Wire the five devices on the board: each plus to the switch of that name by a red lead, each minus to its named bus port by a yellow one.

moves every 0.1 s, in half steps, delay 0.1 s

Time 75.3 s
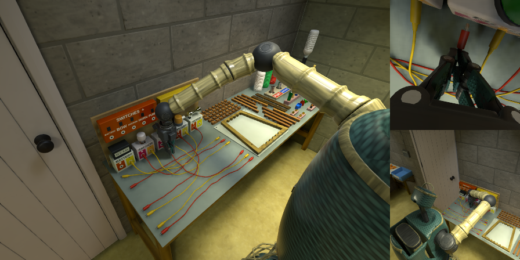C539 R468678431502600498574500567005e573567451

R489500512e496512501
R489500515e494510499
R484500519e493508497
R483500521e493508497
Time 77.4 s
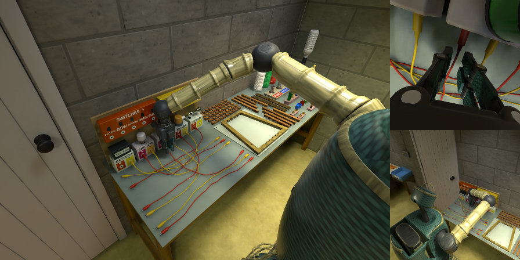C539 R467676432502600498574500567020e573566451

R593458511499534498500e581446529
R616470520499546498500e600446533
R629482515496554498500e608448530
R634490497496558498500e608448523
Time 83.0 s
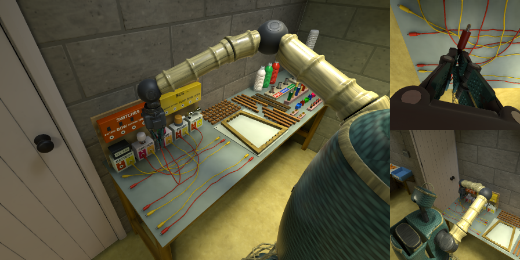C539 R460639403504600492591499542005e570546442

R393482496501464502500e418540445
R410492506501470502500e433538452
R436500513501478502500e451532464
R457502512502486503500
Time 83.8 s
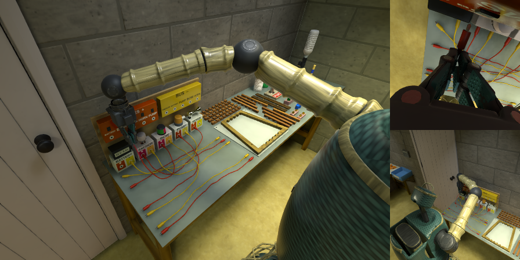C539 R434636404506600493574500568005e548558426

hold
hold
R493498507
R487496514
R487498514
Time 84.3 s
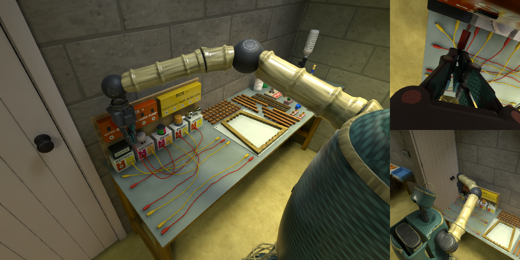C539 R434636404506600493574500567005e547558426

R488500511501500502500
R488500511
R487500514
R483500521
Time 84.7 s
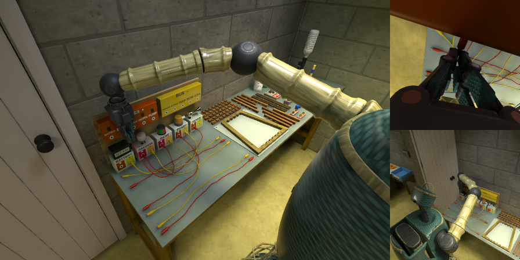C539 R431635407506600493574500567005e546560424

R481500525
hold
hold
R488500518
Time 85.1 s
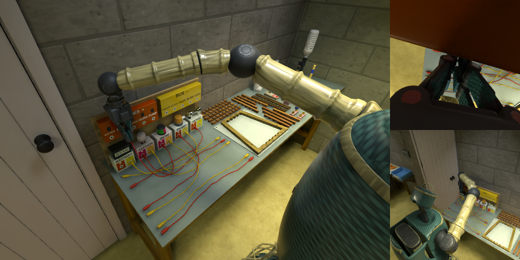C539 R430635408508599492574500567006e544561423

hold
hold
R493500507e505500507
R497500499
R499500498
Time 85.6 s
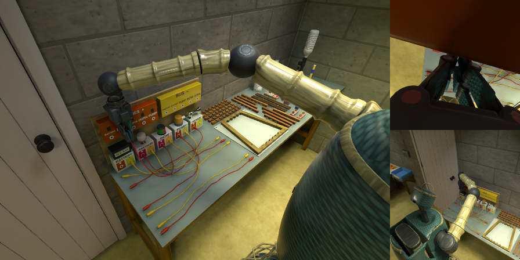C539 R430635408507599492574500567005e544561423

hold
hold
R500498500500500500514
hold
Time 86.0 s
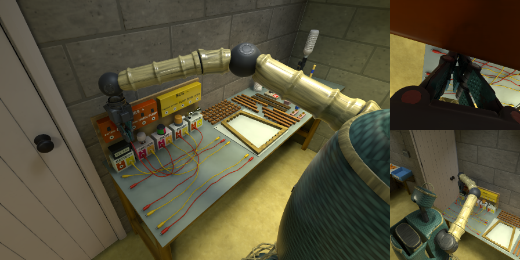C539 R430636408506600494574500567005e545561424

hold
R500500500
R504490495
R511472488
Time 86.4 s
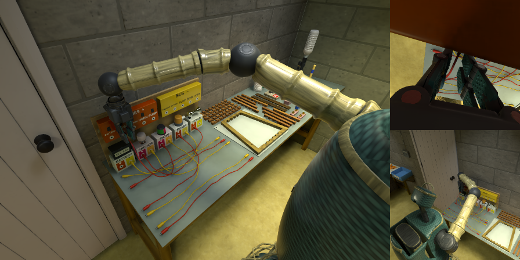C539 R430635408506600493574500567020e545561424

R524466469501490502500
R538476442500474500500e525468512
R548506421500456500500e520484515
R554542412500442500500e514502517
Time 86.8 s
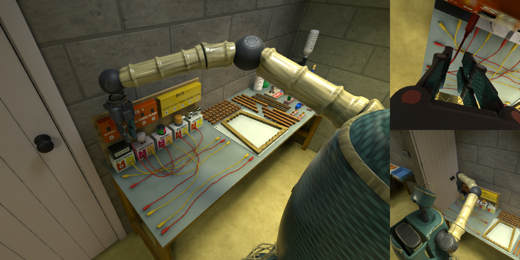C539 R435630401506600494568500574020e548554425

R559566409499432498500e507514514
R561576412499430498500e502526513
R560578415499430498500e498532511
R561580416499430498500e495532506
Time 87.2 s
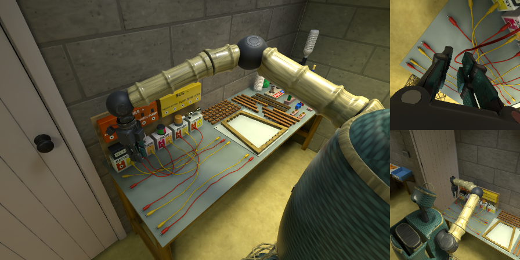C539 R447642382508600498526499596020e551556428

R560582418499430498500e488534501
R557586420499430498500e483540497
R544586433500434500500e481542494
R529580451500442500500e479546490
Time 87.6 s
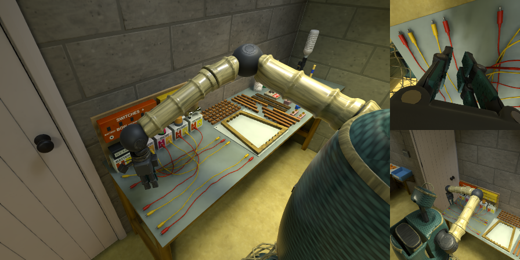C539 R460660364508600503474499597020e548564429

R516566470499454498500
R505552487499468498500
R498532494498482501500
hold
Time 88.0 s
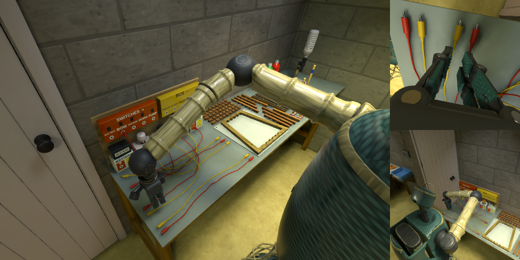C539 R464675357507600506442500581020e544572427

hold
hold
hold
R503512498500498500500
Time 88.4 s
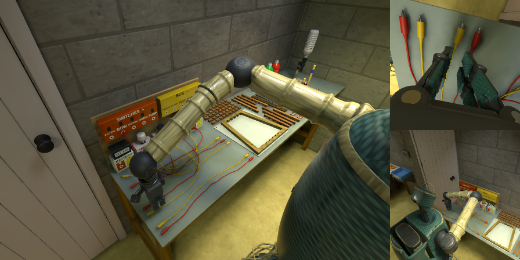C539 R464677357507600505440500580020e544573427

R507522495
R505528494e493522497
R501526497
R500522500
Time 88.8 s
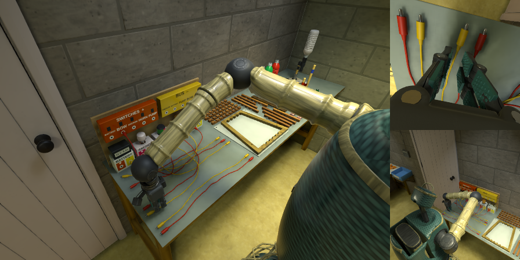C539 R465681356507600505439500579020e543575426

R500516500
hold
R500504500
R500504500502500499480
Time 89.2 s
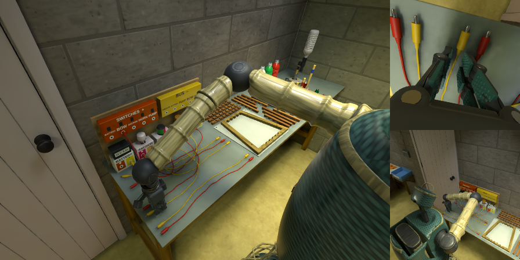C539 R465684356506600505439500579020e543577426

hold
hold
hold
hold
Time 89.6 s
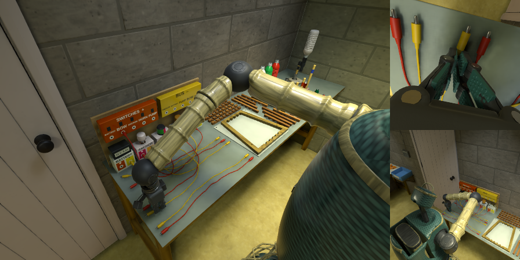C539 R465684356507600506439500579006e543577426

hold
R502480503
R507458507500502500500e516474513
R518432512500508500500e528462522
R529422524500518500500e538452530
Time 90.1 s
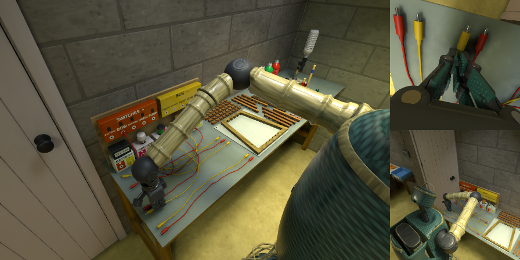C539 R466680357507600506439500579006e544574427

R539428556499530498500e559446547
R548442591499538498500e576456562
R553452609499542498500e592462570
R555454612500542500500e593464565
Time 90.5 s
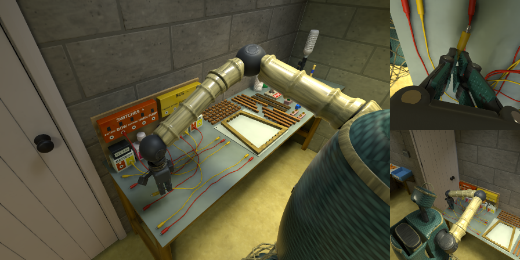C539 R474665368507600504456499590006e556564437

R553456612500542500500e597466560
R552456610500542500500e593468550
R553456612501542497500e595470546
R553454612501542497500e596470541
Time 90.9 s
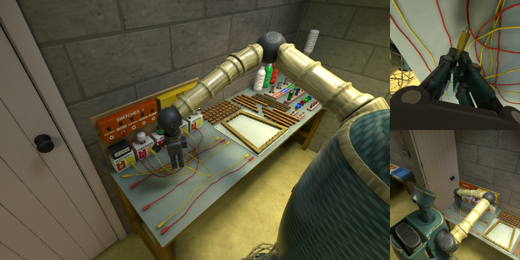C539 R485656392507600501486500599005e577556450

R552456610502542499500e595474536
R552456610502542499500e595476532
R552458610500542500500e593478526
R552462610500542500500e591482523
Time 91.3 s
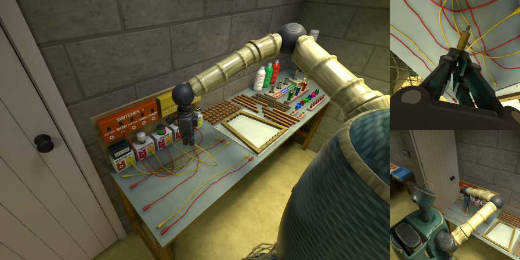C539 R496646416508600499518500598005e598551458

R551464613502542499500e586486519
R546466616502540499500e576492516
R536474619502542499500e561496511
R524482619502542499500e542500508
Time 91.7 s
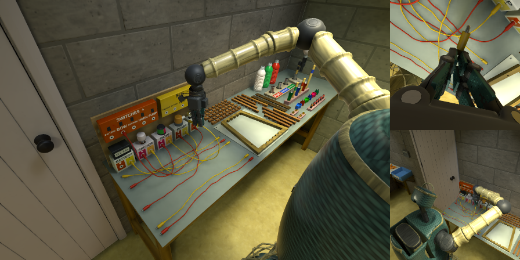C539 R507638441507600496547500588005e617548463

R506490608502536499500e521506505
R492496591500528500500e499510503
R487502565502520499500e488508501
R486502543503514501500e488506501
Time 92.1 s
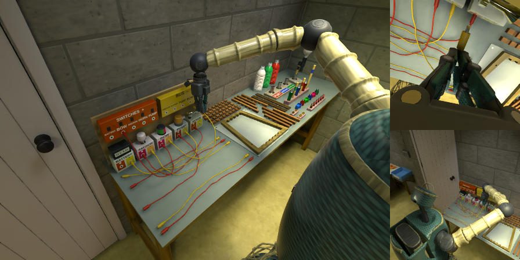C539 R509635464506600494569501572005e622549464

R492500520
hold
R499500498
hold
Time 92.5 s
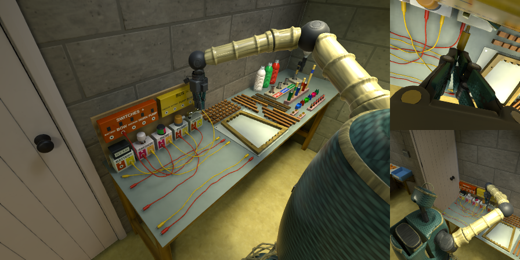C539 R508635471505600494574500567005e621550465

hold
hold
R492498506
R486498512
